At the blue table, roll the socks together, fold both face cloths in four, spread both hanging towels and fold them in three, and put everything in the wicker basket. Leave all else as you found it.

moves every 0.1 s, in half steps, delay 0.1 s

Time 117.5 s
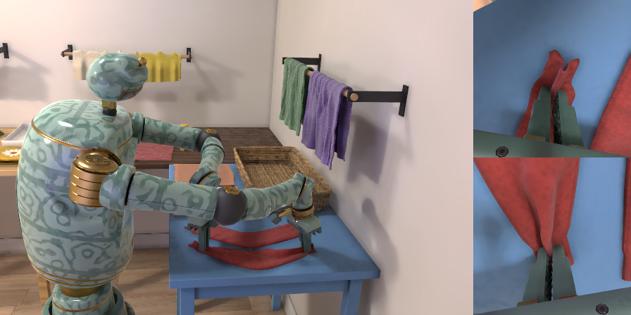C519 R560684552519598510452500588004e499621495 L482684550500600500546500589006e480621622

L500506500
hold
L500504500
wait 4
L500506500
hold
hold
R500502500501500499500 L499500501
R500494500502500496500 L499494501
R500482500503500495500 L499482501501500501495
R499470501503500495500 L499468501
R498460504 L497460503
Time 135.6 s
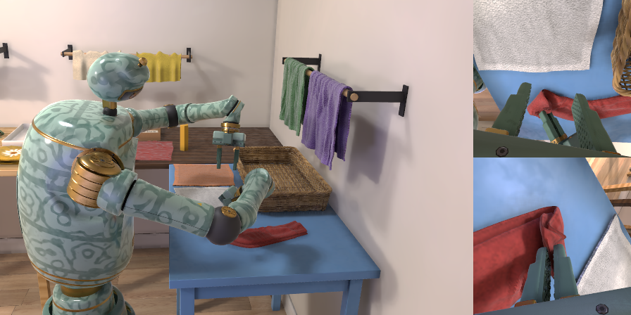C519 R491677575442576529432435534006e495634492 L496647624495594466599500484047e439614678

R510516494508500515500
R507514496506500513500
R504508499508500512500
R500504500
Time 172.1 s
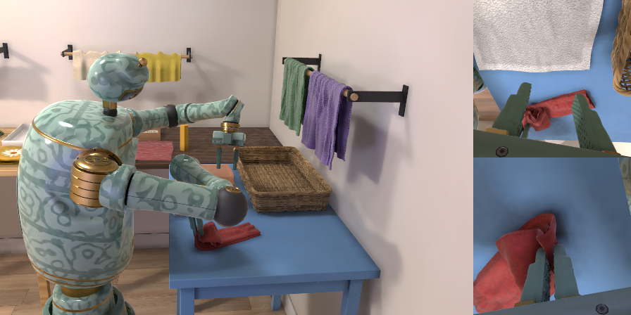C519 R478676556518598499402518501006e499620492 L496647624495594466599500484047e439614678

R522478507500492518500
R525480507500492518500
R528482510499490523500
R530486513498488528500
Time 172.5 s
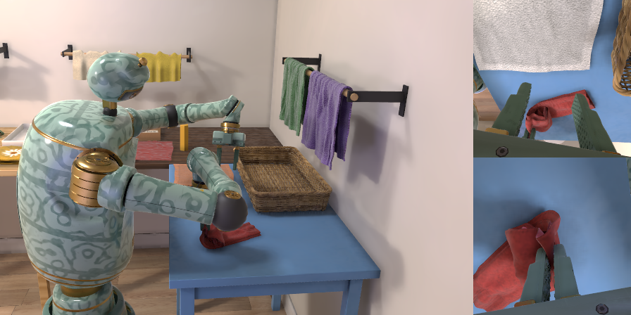C519 R484671558501600500400501494006e499621488 L496647624495594466599500484047e439614678

R533488513497486532500
R536488514497486532500
R528488510498488531500
R517492507498490528500
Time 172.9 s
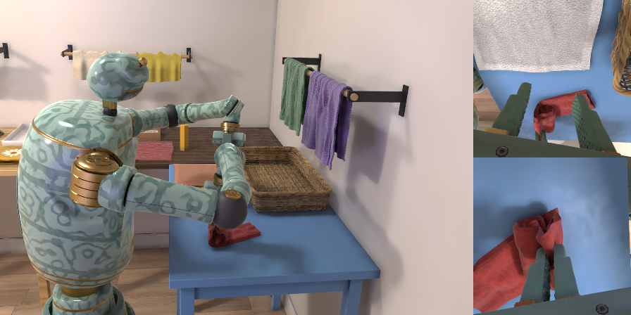C519 R491669561478597496404477485006e499621491 L496647625495594466599500484047e439614678

R507496505499492517500
R501498501
hold
hold
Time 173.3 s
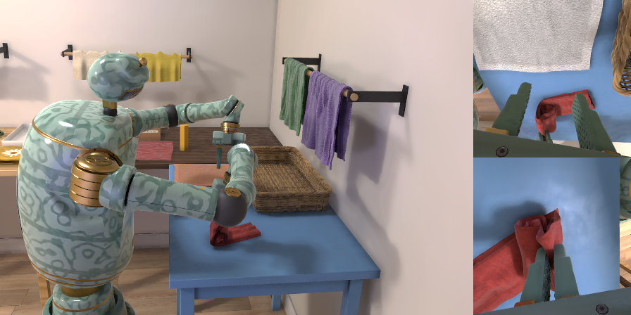C519 R492668561470595494406470481006e499621492 L496647624495594466599500484047e439614678

hold
R507500505498496507500
R516500509496490514500
R529502515496486517500
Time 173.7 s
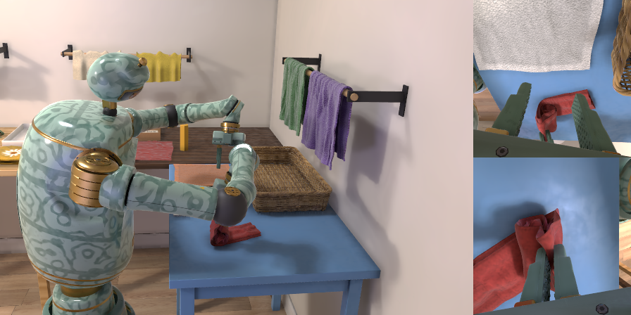C519 R493668562468594493408467480006e499621493 L496647624495594466599500484047e439614678

R537502518496486514500
R540502521496488514500
R537504521498488513500
R533508519498490507500
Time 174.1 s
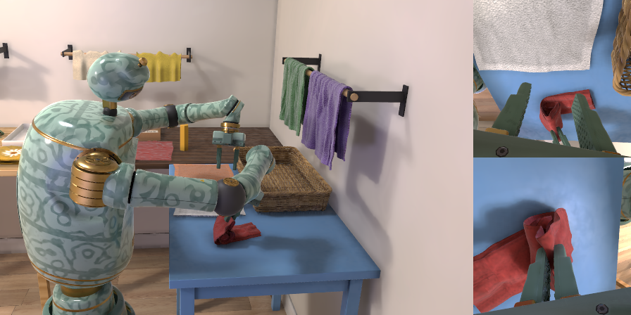C519 R501669566458590486415456473006e498619503 L496647624495594466599500484047e439614678

R530510516500492503500
R526510514500494500500
R525512513500494497500
R522514513500494497500
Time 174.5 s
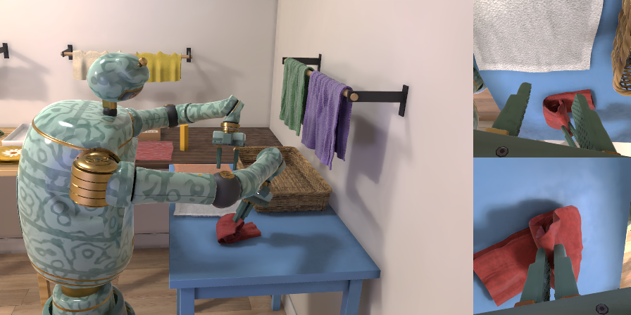C519 R507671569456588483418453468006e495619514 L496647624495594466599500484047e439614678

R519514512501494499500
R518514511
R516516509499496499500
R514518509
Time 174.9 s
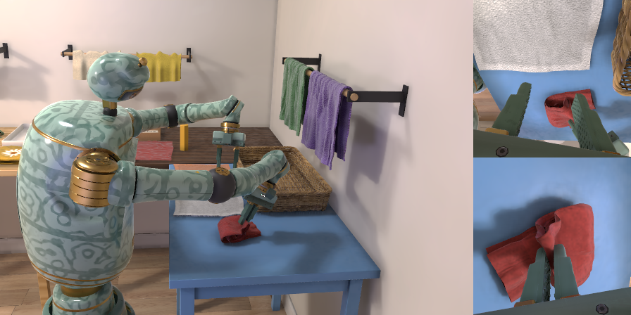C519 R512675572457588482419453465006e491620525 L496647624495594466599500484047e439614678

R511518509
R508516506
R504510504501498499500
R503506503
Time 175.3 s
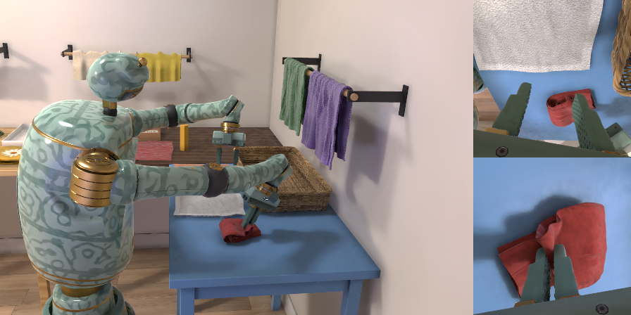C519 R513678573457589481419454464006e486620532 L496647625495594466599500484047e439614678

hold
hold
R499498499
hold
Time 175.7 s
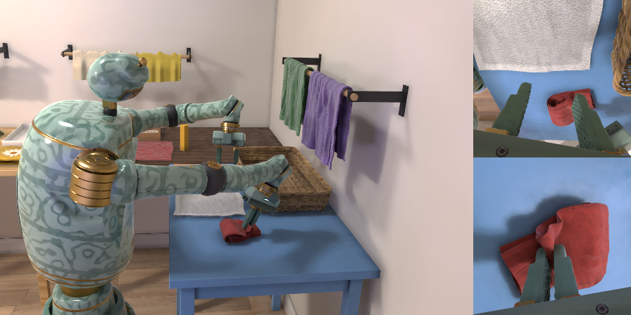C519 R513678573458589481419454464006e486619533 L496647625495594466599500484047e439614678

hold
hold
R499498501500500500506
R500498500501500499509
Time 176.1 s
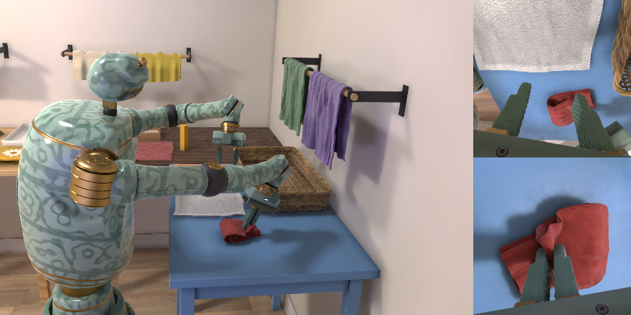C519 R513678573458589481419454464011e486620532 L496647625495594466599500484047e439614678

R499496499502500496500
R497494497502500496509
R497494497
R497492500500500497500
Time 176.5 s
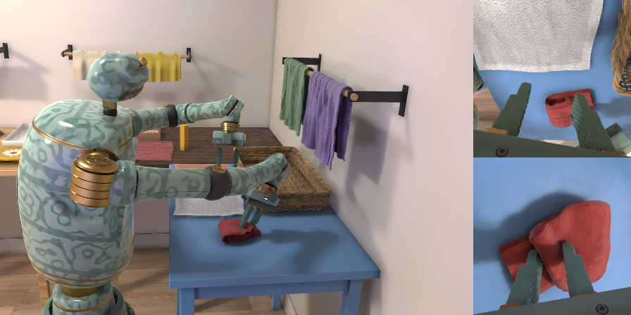C519 R513678573460590482418456463025e489620528 L496647624495594466599500484047e439614678

R501486501503500492500
R503478500506500489506
R503468500507500486500
R503462500507500486503
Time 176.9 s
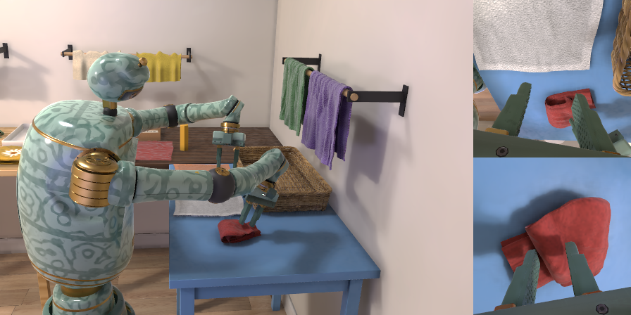C519 R514674573467593485415464462031e493619521 L496647624495594466599500484047e439614678

R503462500507500486500
R503468500507500486507
R499474499507502483500e511500467
R490480498508502479506e513504457
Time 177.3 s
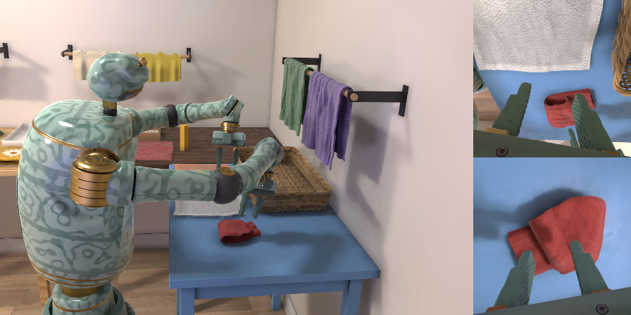C519 R515667573476596489412474461041e495617515 L496647624495594466599500484047e439614678

R482482495508502479500e513504451
R475484490508504479506
R468484488508504479500
R465486488507502481506
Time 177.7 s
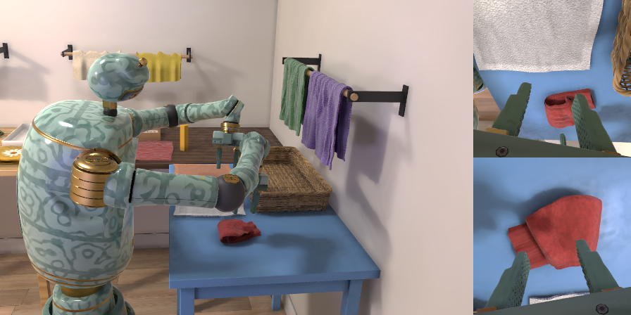C519 R511664572492600496408491462053e498617506 L496647624495594466599500484047e439614678

R465486488507502481500
R471490488508502479507
R479494492508502479500
R485496495508502482500
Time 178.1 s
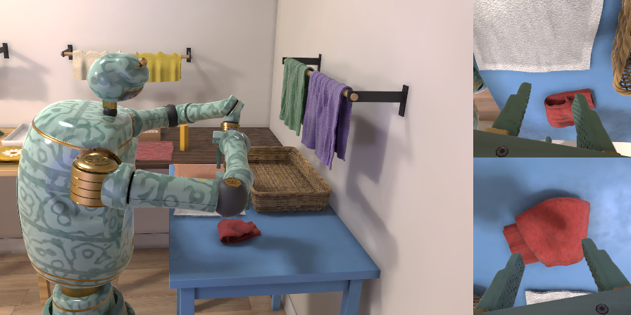C519 R504661570509600503407510463066e500617496 L496647624495594466599500484047e439614678

R493496498505502490500
R497498500
hold
R499500499500500500500
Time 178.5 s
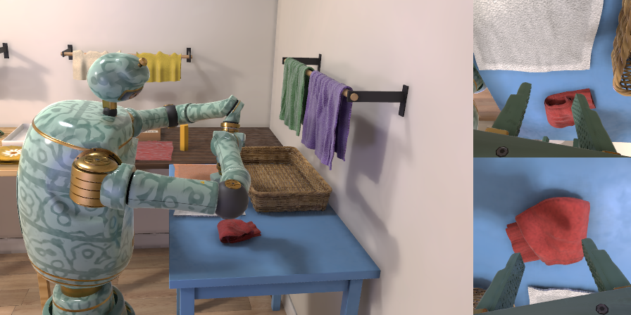C519 R503661570513599505408514464066e500617495 L496647625495594466599500484047e439614678

R499498499
R499498499500500497500
R497500500502504490500
R494504500505508482500
R487508498507508478500
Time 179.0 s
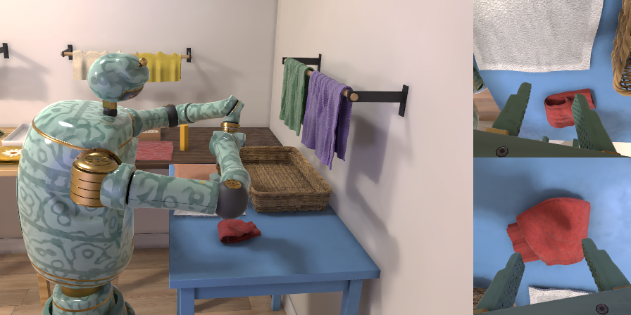C519 R503661569516598506408517466066e500617495 L496647624495594466599500484047e439614678

R482514497507508478500
R476516497507508478500e497512503
R475518498504508478500
R475520498504508478500
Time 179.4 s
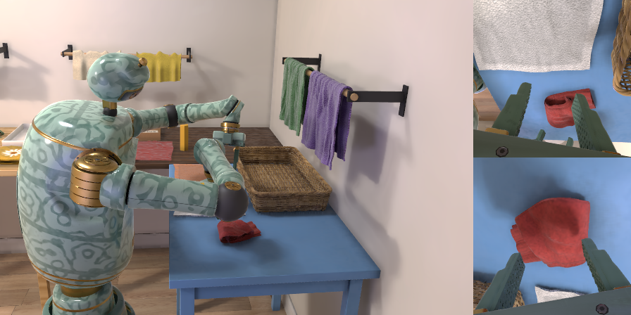C519 R499664569535593510411536473066e499619494 L496647624495594466599500484047e439614678

R479522497507508478500
R483522496507508478500
R490522498506508479500
R494524500502506485500
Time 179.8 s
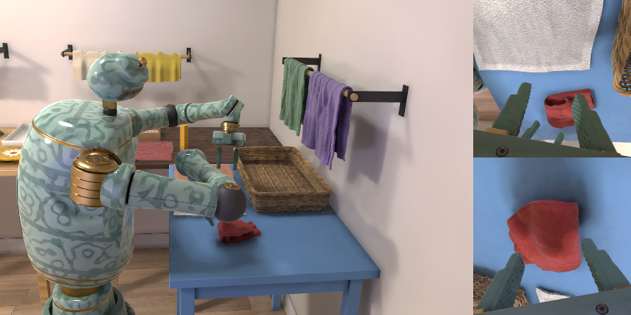C519 R495668569548587511416550480066e499620496 L496647624495594466599500484047e439614678

R500526500
R503530500500500497500
R504530499500500497497
R504526499502500496500
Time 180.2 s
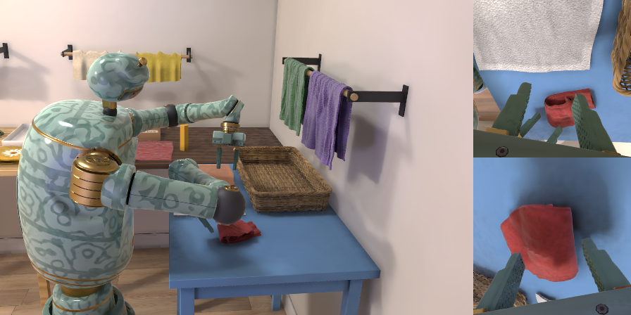C519 R495674569555583511419556482066e498623498 L496647624495594466599500484047e439614678

R504520502502500496495
R507512502
R510506502500500500495
R510502502
